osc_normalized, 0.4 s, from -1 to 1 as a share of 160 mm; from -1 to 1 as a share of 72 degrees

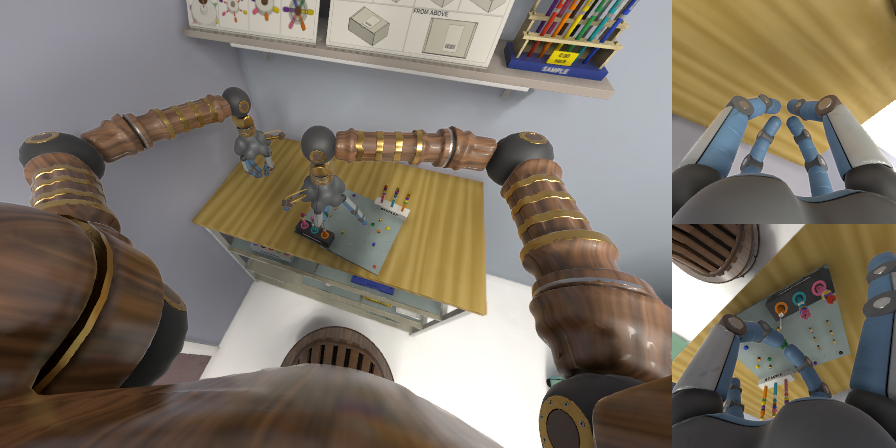R 514 135 1010, 2 0 -100, 100 -2 2, 9, tips 0 -14 162, 132 0 169, 0 15 162, -132 0 169. L 714 444 961, 0 0 -100, -32 -95 0, 19, tips 0 20 179, 20 0 179, 0 -19 179, -19 0 179. Base. Camera 106 17 1620, 53 10 -84, 19 -98 0

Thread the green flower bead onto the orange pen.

[-0.049, 0.001, 0.000, -0.001, 0.002, 0.007, 0.94, 0.000, 0.000, 0.000, 0.000, 0.000, 0.000, 0.000, 0.000, 0.000, 0.000, 0.000, 0.000, 0.000, 0.000, 0.000, 0.000, 0.000, 0.000, 0.80, 0.000, 0.000, 0.000, 0.000, 0.000, 0.000, 0.000, 0.000, 0.000, 0.000, 0.000, 0.000, 0.000, 0.000, 0.000]
